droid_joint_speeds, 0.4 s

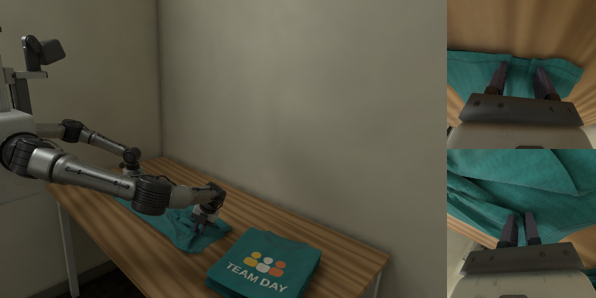R joints 65 63 -85 73 104 -76 -20, 505 -473 25, -13 31 -94, 39 -86 -34, 18. L joints 80 17 -106 74 86 -69 -41, 586 75 18, 0 0 -100, 99 -16 0, 50. Torso joints 274. Base. Camera -271 -1211 690, 75 60 -29, 63 -77 3

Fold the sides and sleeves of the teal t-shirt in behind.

[0.04, 0.00, 0.01, -0.04, -0.02, -0.06, 0.00, 0.81, 0.02, 0.01, 0.01, 0.02, 0.01, -0.02, 0.01, 0.47, 0.000, 0.000, 0.000, 0.000]
